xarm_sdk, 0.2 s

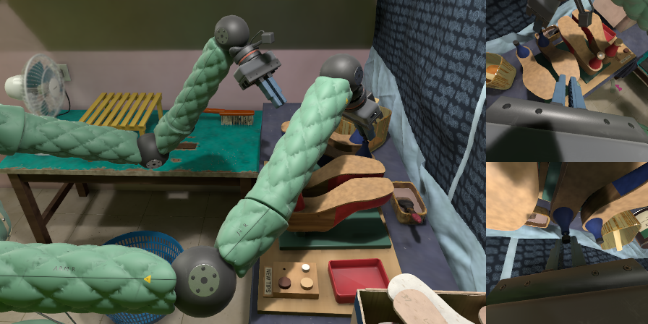R 1070 -37 184, 50 16 -85, -31 95 0, 15. L 880 75 246, 41 -60 -68, -88 -46 -13, 8. Base. Camera 575 -813 699, 19 81 -56, 97 -25 -3
right.set_servo_cartesian([1070.1, -36.5, 184.2, -179.9, 31.9, -162.0])
right.set_gripper_position(113)
left.set_servo_cartesian([880.3, 75.3, 245.8, -169.3, -45.9, -70.3])
left.set_gripper_position(58)
base.move(0.0, 0.0, 0.0)

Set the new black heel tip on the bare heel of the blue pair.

right.set_servo_cartesian([1069.8, -36.0, 177.2, -179.9, 31.7, -162.0])
right.set_gripper_position(3)
left.set_servo_cartesian([880.1, 75.2, 246.0, -169.3, -45.9, -70.3])
left.set_gripper_position(68)
